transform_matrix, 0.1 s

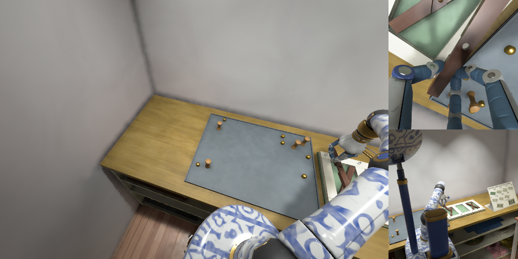R 586 -322 98, -4 0 -100, -17 99 0, 13, tips 0 -23 145, 6 9 142, -6 8 141. Base. Camera 12 176 773, 60 21 -78, 33 -94 0
matrix: -0.985 -0.171 -0.037 0.586 -0.171 0.985 -0.003 -0.322 0.037 0.003 -0.999 0.098; gripper: 0.013; thumb: 0.000 -0.023 0.145; index: 0.006 0.009 0.142; middle: -0.006 0.008 0.141
base: 0.000 0.000 0.000

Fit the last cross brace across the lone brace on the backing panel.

matrix: -0.945 -0.323 -0.039 0.571 -0.323 0.946 -0.023 -0.355 0.045 -0.009 -0.999 0.088; gripper: 0.018; thumb: 0.000 0.014 0.119; index: -0.005 -0.019 0.125; middle: 0.003 -0.018 0.127
